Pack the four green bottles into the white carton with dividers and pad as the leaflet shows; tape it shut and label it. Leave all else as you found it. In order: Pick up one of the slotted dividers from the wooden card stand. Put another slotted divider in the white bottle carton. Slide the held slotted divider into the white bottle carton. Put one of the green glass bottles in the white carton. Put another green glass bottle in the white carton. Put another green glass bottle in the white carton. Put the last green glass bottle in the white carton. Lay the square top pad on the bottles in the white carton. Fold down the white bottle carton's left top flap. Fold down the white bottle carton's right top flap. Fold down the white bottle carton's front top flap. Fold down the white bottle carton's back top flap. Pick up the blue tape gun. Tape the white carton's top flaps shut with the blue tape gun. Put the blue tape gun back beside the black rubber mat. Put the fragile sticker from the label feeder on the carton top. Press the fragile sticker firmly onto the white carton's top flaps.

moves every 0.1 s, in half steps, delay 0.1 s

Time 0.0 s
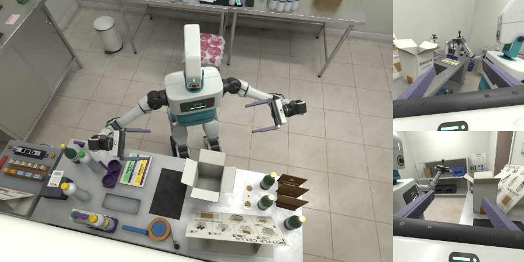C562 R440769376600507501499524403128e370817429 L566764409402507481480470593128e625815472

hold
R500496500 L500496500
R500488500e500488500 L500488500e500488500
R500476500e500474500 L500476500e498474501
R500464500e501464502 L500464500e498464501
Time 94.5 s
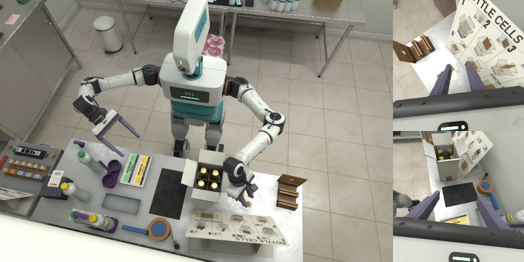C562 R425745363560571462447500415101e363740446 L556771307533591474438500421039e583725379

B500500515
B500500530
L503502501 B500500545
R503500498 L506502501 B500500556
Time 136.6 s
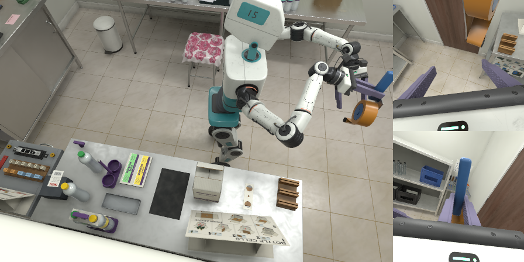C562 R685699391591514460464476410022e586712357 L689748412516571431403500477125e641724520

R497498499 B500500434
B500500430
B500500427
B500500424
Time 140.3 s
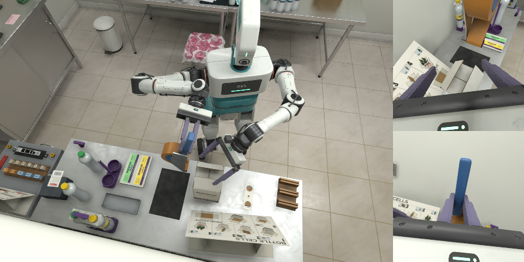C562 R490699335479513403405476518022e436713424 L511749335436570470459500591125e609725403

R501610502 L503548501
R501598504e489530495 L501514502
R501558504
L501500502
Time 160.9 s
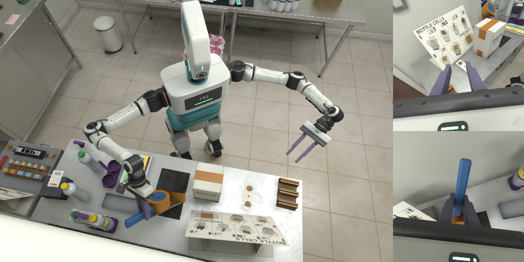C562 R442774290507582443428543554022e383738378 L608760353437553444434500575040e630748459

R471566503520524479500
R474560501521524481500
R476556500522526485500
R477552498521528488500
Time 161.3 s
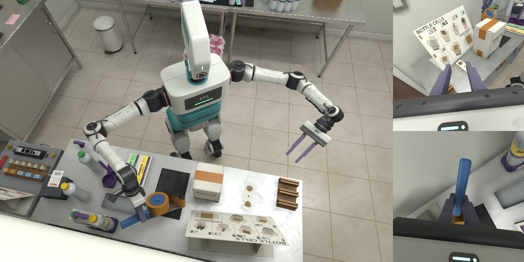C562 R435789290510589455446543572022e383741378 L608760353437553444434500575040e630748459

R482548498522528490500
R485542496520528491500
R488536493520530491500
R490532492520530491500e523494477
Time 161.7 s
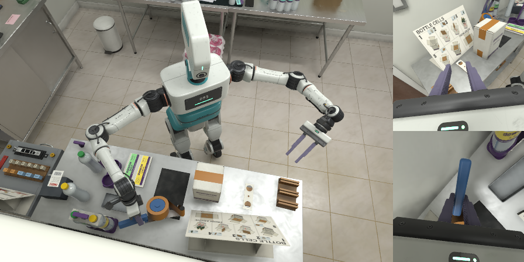C562 R431800289508594467467534588022e387741374 L608760353437553444434500575040e630748459

R493528493520528491500e526492475
R494524492520528491500
R494524492522530490500
R496526491520530491500
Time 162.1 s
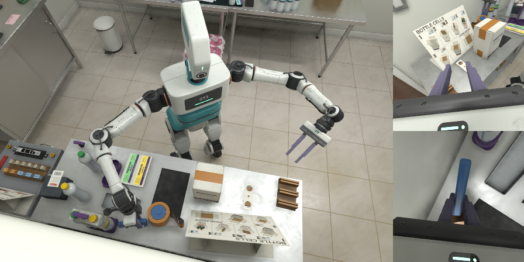C562 R430807287508598481490520598022e394740367 L609760353437553444434500575040e630748459

R498524489519530489500
R497524492520528491500
R497530495519526492500
R499556496511518495500
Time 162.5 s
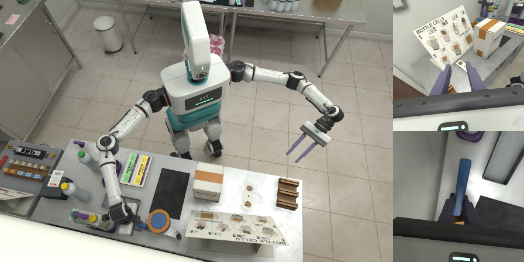C562 R429813285511599495513504599022e403743360 L608760353437553444434500575040e630748459

R499578496504508495500
R499564498
R500534500498498497528
R500508500
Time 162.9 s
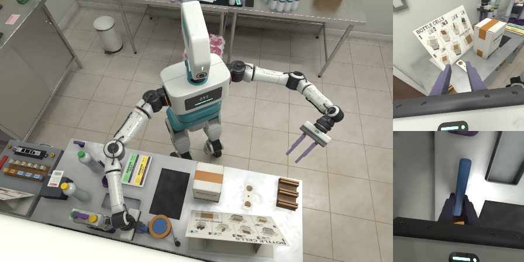C562 R428828284513599498520500598022e406748359 L608760352437553444434500575040e630748459

hold
R498500501
hold
hold
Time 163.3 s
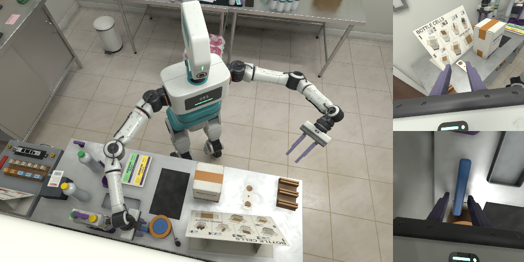C562 R428828284514599497519500598050e405748359 L608760353437553444434500575040e630748459

hold
hold
R498456501
R497414502500500500497
R503398508
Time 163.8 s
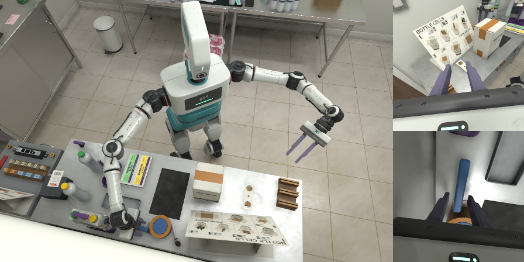C562 R428819284514599497519501598050e403745360 L608760353436553444434500575040e630748459

R510404515
R520410525
R532414534503500501487e487462513
R536414539
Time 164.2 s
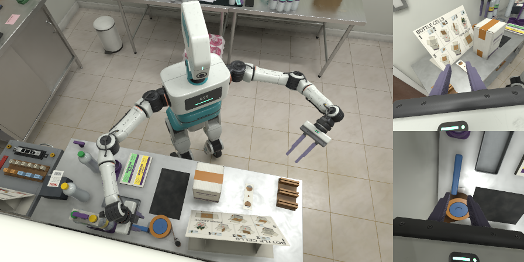C562 R432798290514599497519501598033e400737363 L608760353436553444434500575040e630748459

R540416541502500499490
R539416539
R536416539
R539416539
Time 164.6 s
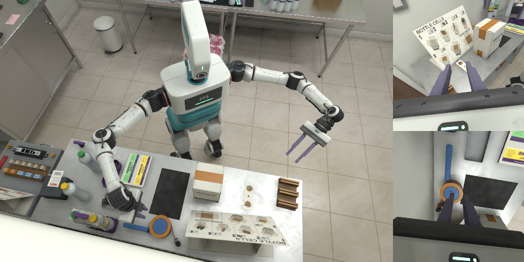C562 R441779298514599497519501598023e398731365 L608760353436553444434500575040e630748459

R539416539
R539416539
R535422537
R520452523
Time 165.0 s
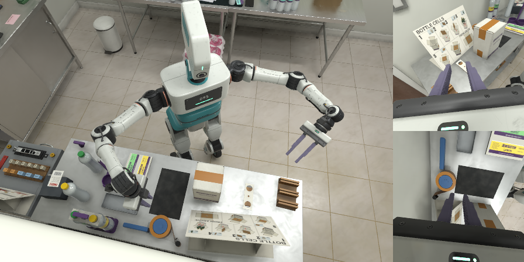C562 R449760307514599497519500598023e401724365 L609760353436553444434500575040e630748459

R507486507
hold
hold
B500500499
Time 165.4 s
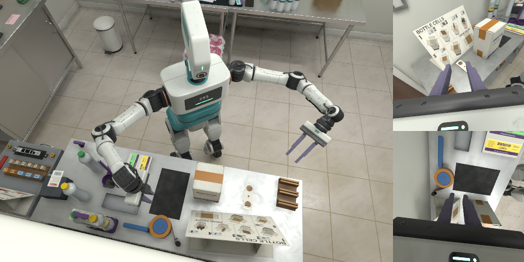C562 R450759308514599497519500598023e401724365 L608760353437553444434500575040e630748459

B500500494
B500500485
B500500474
R497500499 L496500498 B500500463
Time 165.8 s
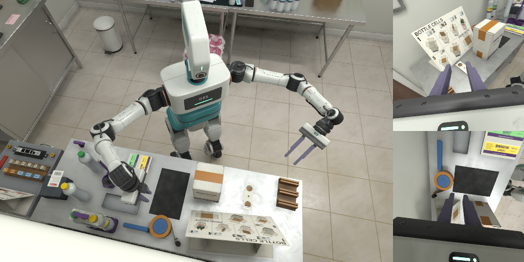C562 R443759310514599497524500597023e397724369 L604760348434553447437500578040e630748453

B500500454
R498500501 B500500446
R498500501 B500500439
R498500501 B500500432
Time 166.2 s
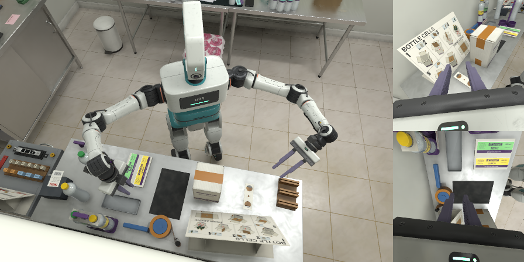C562 R418759320513599495539500592023e383724387 L583760331426553458451500587040e626748430

L499500498 B500500428
R498500501 B500500425
B500500424
L500498500 B500500424
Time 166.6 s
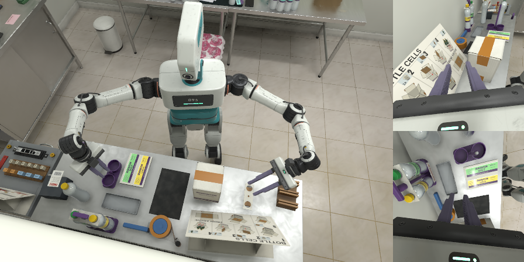C562 R388759342512599492559500580023e368724415 L550760314418553477472500596040e615748400

B500500425
B500500428
B500500434
B500500440
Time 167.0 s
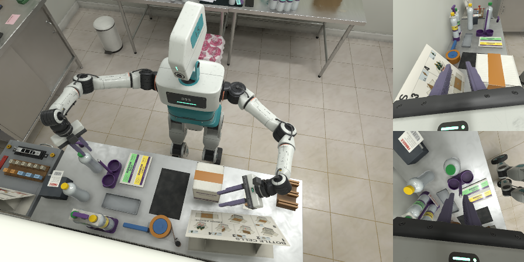C562 R363759369510599489576500565023e361724444 L515760305415553495494500600040e598748375

L503500501 B500500447
B500500456
R502500499 B500500465
R501500497501500502500 B500500475
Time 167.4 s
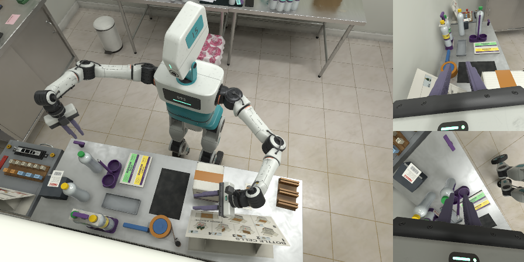C562 R352759388508599488584500554023e360724463 L493760304415553507508500600040e585748361

R501500497 L503500501 B500500486
R503500498 L504500499
hold
hold
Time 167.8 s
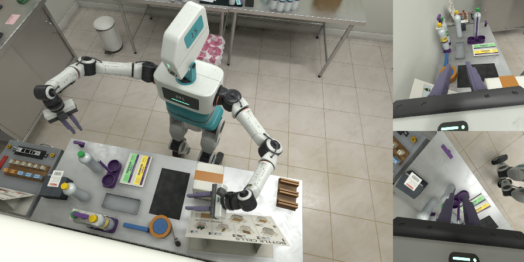C562 R350759391507599488586500552023e360724465 L490760303416553509511500599040e583748359

hold
hold
R482520491489490505500 L462498519501488494510
R462538480480480509500 L425494536503478491521
R452546479475478510500 L410490546502476489500
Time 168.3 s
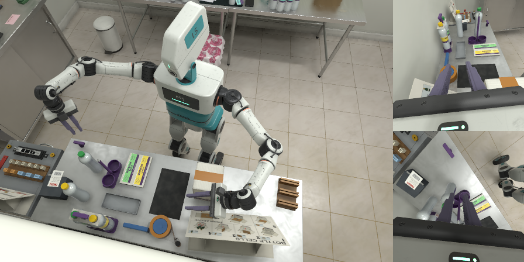C562 R348761389505598483583505556023e359727469 L484760306417555505505499600040e583747359

R454546478473478511500 L414492544502474489534
R455544477475478512500 L415494543503474491500
R455542477476478511500 L415492543503474491531
R457544479475478512500 L414492544503472491500
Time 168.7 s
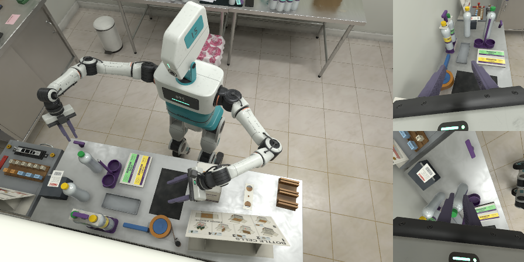C562 R337772384502594465571523567023e357734476 L465758316422562490485497599084e577742356

R455544480474480515500 L415492543502472492510
R455540480475480517500 L415492543503472493500e429452480
R455540477478480517500 L417492542503472493500
R455542477478482517500 L417492542501472494500
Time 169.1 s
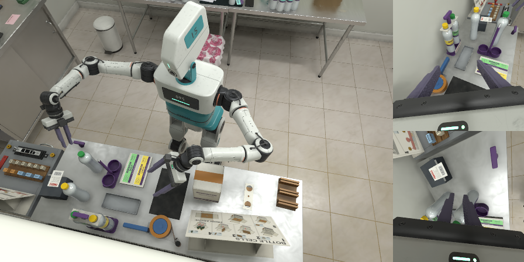C562 R327781380499586449555543571023e356740482 L446756325431567475464498593100e561731352

R457542479476482518500 L416492544499472496500
R455542480475482520500 L416490544499472496500
R457542479476482521500 L423490540501474494500
R455540480478484522500 L454496524501484497500
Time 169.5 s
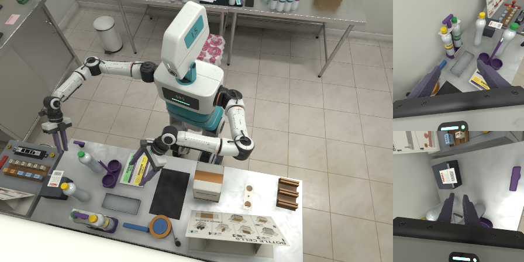C562 R317791375495575434537563569023e357744485 L427754335440570461445500584100e537722352

R457540479478486522500
R459538479477486523500
R459540479477486523500
R459542472480488521500 L498500501
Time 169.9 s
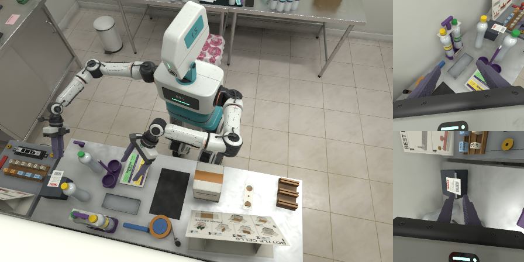C562 R308800370492562422518578560023e356750483 L423754337443571458441500581100e535721353

R467542465485490517500
R482526476492494510500
hold
R500498500499500503500
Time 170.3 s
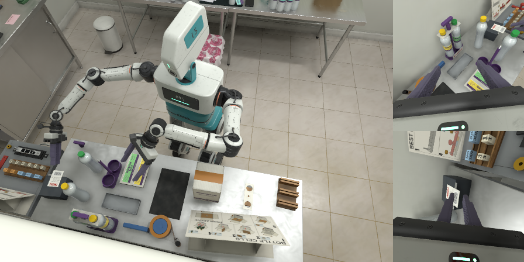C562 R302807364492553416506585553023e356755476 L423754337443571459441500581100e535721353

hold
hold
hold
hold
R526500502
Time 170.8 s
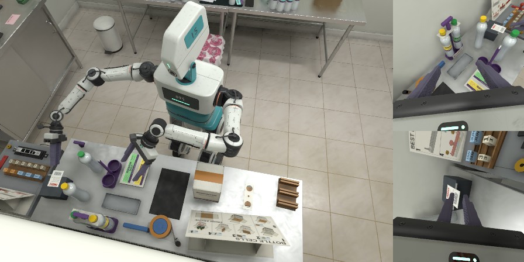C562 R302807365491553416505585553023e356755476 L423754337443571459441500581100e535721353

R547500502
R534498501
hold
hold
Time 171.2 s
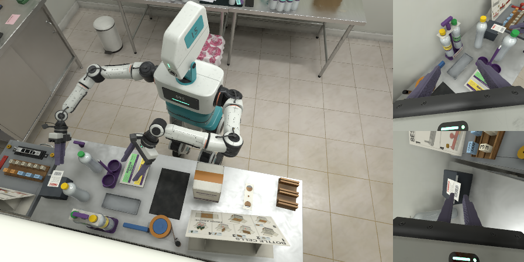C562 R308807365491553416505585553023e357753482 L423754337443571459441500581100e535721353

hold
hold
R497508488
R496516476
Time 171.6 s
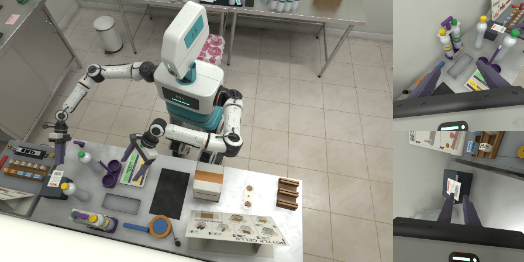C562 R308807365491553416505585553023e356754480 L423754337443571459441500581100e535721353

R495520472
R494520473
R494518473
R495516475500500500500
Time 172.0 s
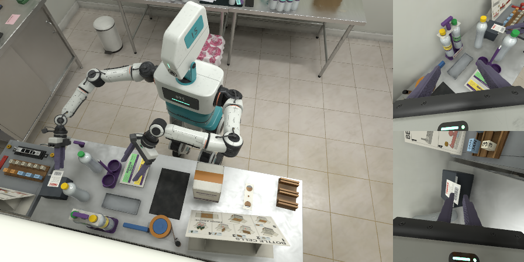C562 R307811358492553416505585553023e357757472 L423754337443571459441500581100e535721353

R497510485
R498504497
hold
R500500500500500500476
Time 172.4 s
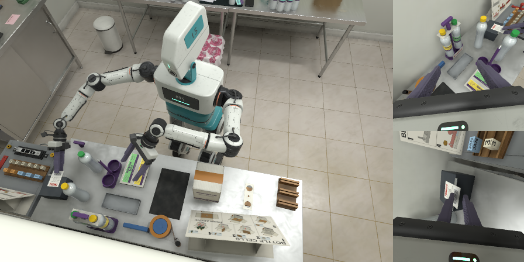C562 R306813356492553416505585553023e357758470 L423754337443571459441500581100e535721353

hold
hold
hold
hold
hold
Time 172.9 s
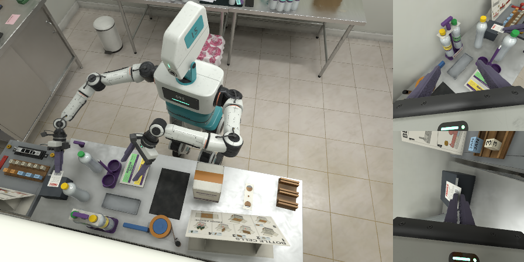C562 R306811355491552415505586552003e357758470 L423754337442570458441500581100e535721353

R501516504 L499496498501502497487
R501502509 L514462507502512496500
R502484513 L532426519502524496474
R502464521 L545412523501528494500
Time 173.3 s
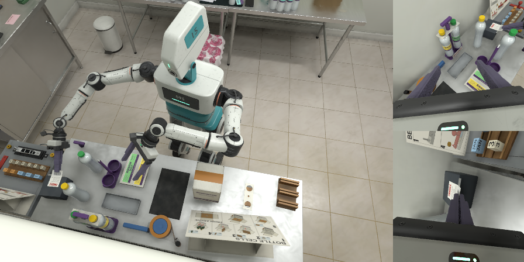C562 R306809355492551415505586551000e357757472 L426748338441572463447500585085e539719353

R501438519 L550414524502530492485
R504434509 L563430515503530493500
R512436504e497466521 L578450505503530493483
R543434500502492499500e500466524 L593472498502530496500e569510502
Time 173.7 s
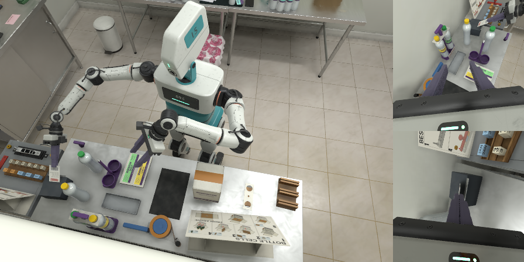C562 R307797359491553416505585553000e356750477 L439731343438575478468501595050e548716355

R574432496501486497500 L598490494502530499488
R589434493502484499500 L599506489502530499500
R593438491502484499500 L598518484503526498487
R593438491501482497500 L597524483503524498500
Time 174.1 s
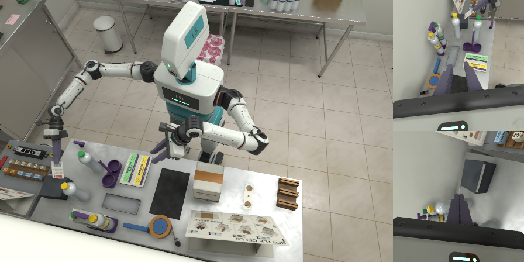C562 R323782358500554416501584554000e356745483 L460729341435576493490501600021e566724355

R593438491501482497500 L595528484501524497490
R593438491501484497500 L595532484501524497500
R594440489501484497500 L595534487502524499495
R595442491501482497500 L595534491503526501500
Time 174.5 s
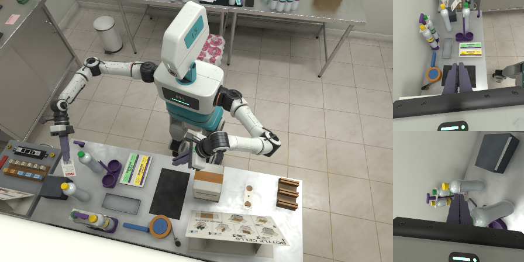C562 R344768356511554417496584554000e356742483 L482735337435576506509500600000e580733359

R597444490502482499500 L595538494503526501500
R599450489502482499500 L593540495501526502500
R603456488501482497500e501476480 L593544498502528503500
R606462489501480497500 L590546502502530503500
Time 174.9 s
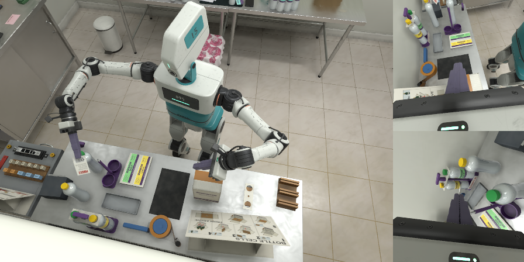C562 R366756354522555420489583554000e356738480 L503743336436574519529499596000e591740365

R609466489499480498500 L588548506501530504500
R609476489498478497500 L588550506501530504500
R610482488497474495500 L584546506502528503500e523508523
R612490487497472495500 L551528504501518502500
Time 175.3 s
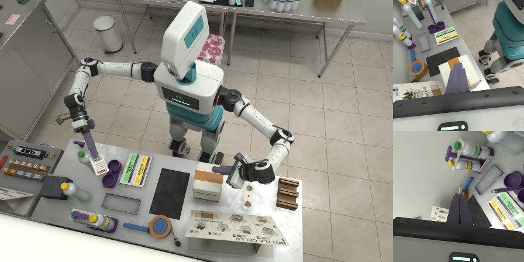C562 R390750351536554424482584551000e357735473 L523754337439571535549500587000e598744370

R615496488497472495500 L516510502500506500500
R613502489496474493500
R610512488496474493500
R610516488495474496500e509502448
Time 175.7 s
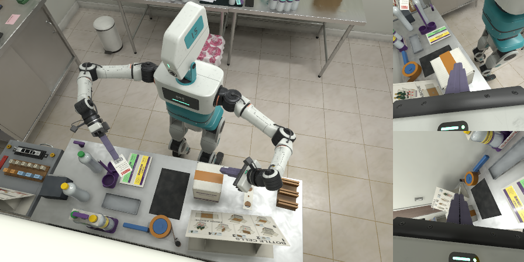C562 R416750348553550432476586544000e358735462 L527757338440571538554500584000e598744371

R610518488495472496500e512500443
R611520490497472495500e515510439
R609522489496472493500e521520431
R609520489494472494500
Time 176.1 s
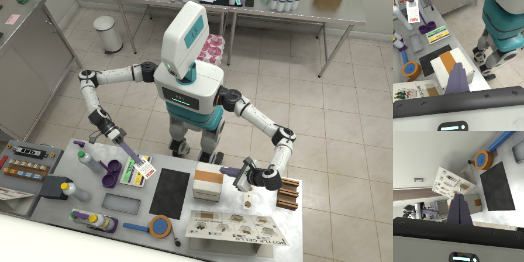C562 R441754346568546443470588536000e362737448 L527757338441571538554500584000e598744371

R609518489494474494500
R610518491494474492500
R609518489492476491500
R607518491492478491500
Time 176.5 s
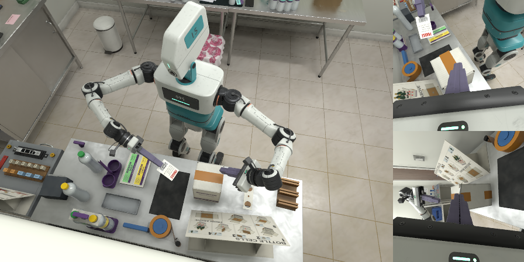C562 R465758343581540457468591525000e370743431 L527757338441571538554500584000e598744371

R608516492492476491500
R608518492492476491500
R608518492491474490500
R608518492491474490500
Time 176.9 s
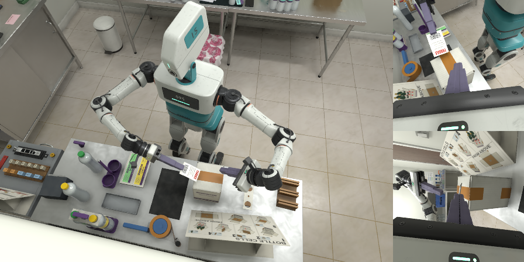C562 R490762341590532471470595513000e384753416 L527757338441571538554500584000e598744371

R599516493492478491500
R561508497496486493500
hold
R498500501
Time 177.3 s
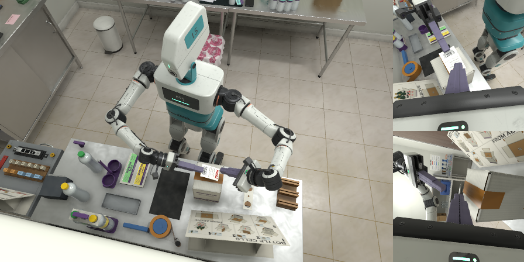C562 R507765340595526484475597505000e396760409 L527757338441571538554500584000e598744371

hold
R500504500 L497506499
R499516498 L484532501
R497528499 L470560506
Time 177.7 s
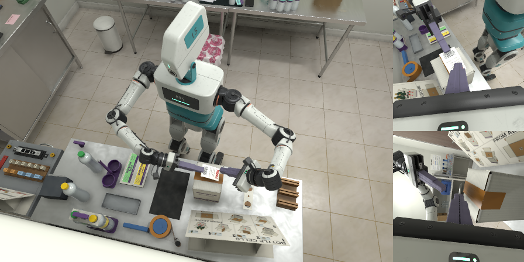C562 R507765341595526483475597505000e395760409 L526758338440571538554500584000e599745371

R497534499 L470566506
R497534499 L481558503
R497520499 L491548501
R498506501498500501510 L496538501
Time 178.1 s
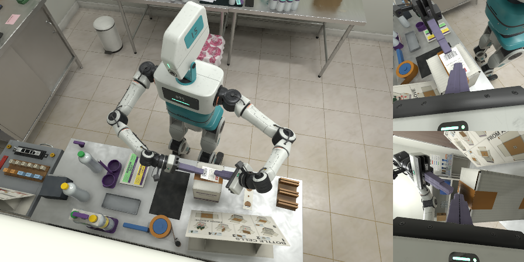C562 R506772341595526483475597505000e395764410 L521771339441571538554500584000e600748373

R500498500498500501507 L497522499
R500496500500500500509
hold
R496496501
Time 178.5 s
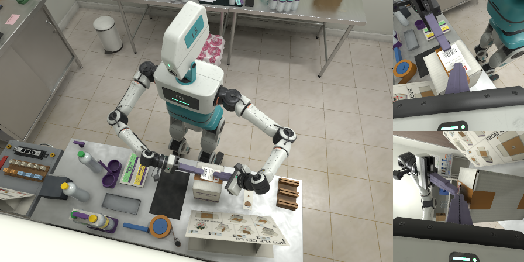C562 R506772341595526483475597504003e395764410 L521775339440571538554500584000e601748373

R481490503
R463484506
R446470510
R439454517500500500522 L496508501
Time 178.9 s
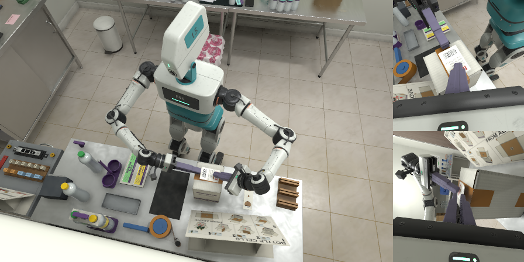C562 R501769342595526483475597504009e390762413 L521775339440570538554500584000e601748373

R449442539 L476508504
R465438562501498502526 L454508507
R474436573 L442508510
R482438577502500499528 L440508511
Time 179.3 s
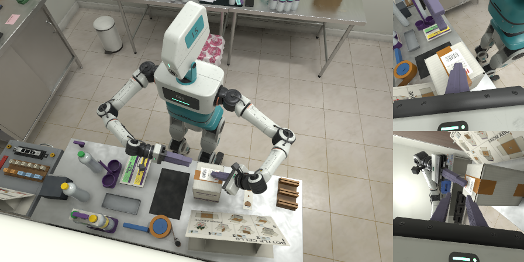C562 R491756352595527483474596505055e378755421 L515774340440571538554500584000e598749371

R486440579 L440508511
R485444575500498500500 L447508514
R490464546 L472508526
L499508534
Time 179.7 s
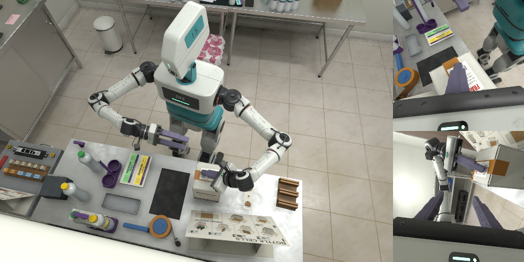C562 R487743369595526482474596505079e370748430 L504775342440571538554500584000e595750368

R503500501 L526508524
L546508507
L558508497
L561508490
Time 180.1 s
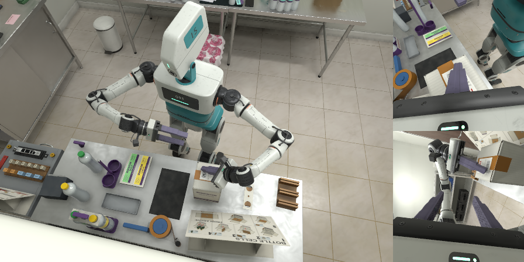C562 R487743370595526483474597505079e371748430 L509774346439570538554501584000e600749373

L561508487
L552508487
L529508475
L508508461
